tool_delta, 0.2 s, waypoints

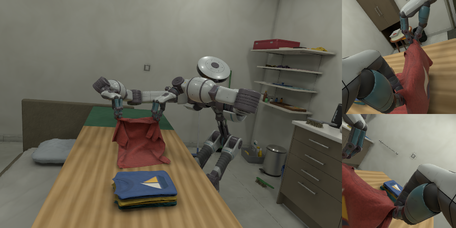R -265 345 1304, 28 88 -38, 55 -47 -69, 0, tips 21 50 154, 25 70 155, 7 55 152. L -46 349 1374, -12 98 -13, 66 18 73, 0, tips 19 -49 153, 27 -70 154, 5 -67 155. Base. Camera 551, 3 22 97, 99 -11 0

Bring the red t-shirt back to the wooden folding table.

R507472506504505491500t505537483i504475489m499494497 L519515516499500499500t506464483i502521491m501512493 B500500500
